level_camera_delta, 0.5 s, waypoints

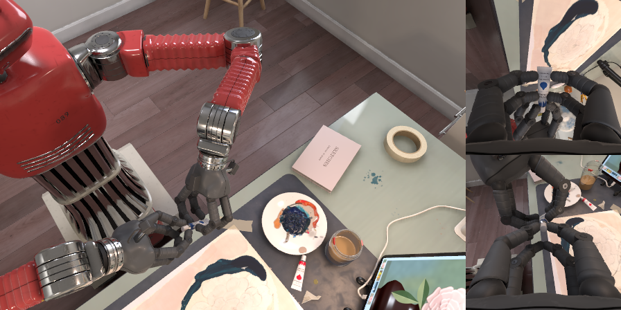R -117 691 218, 63 64 44, 53 6 -84, 6, tips 19 -11 146, 18 12 146, -18 5 146, -18 -5 146. L -78 713 241, -20 77 -60, 75 -27 -60, 16, tips 19 17 130, 18 -15 130, -18 -13 130, -18 13 129. Camera 1603, -1 86 51, 100 1 0

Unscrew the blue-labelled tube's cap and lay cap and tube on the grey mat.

R513493491423421445494t500511495i500481491m500480489r500520489 L500501500500500500484t499493496i500514491m499508496r499491495
